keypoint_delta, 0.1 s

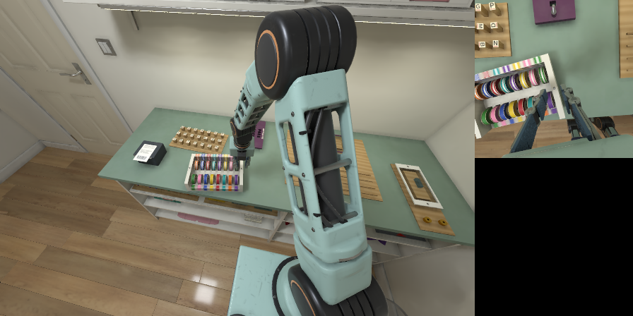R 20 642 482, 1 99 17, 100 0 -3, 34. Base. Camera 1564, 0 78 63, 100 0 0

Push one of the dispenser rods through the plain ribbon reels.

R500506502500500500500500500 B500500500
